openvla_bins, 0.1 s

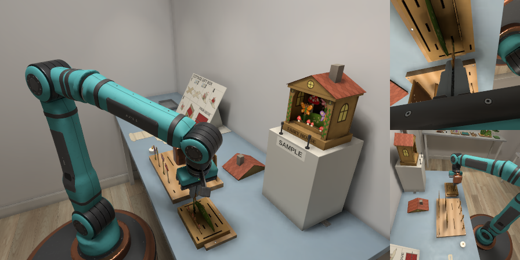R -3 198 738, -9 74 67, -91 21 -37, 1. Camera 587, -3 -90 -44

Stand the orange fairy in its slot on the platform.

128 130 129 128 128 128 0
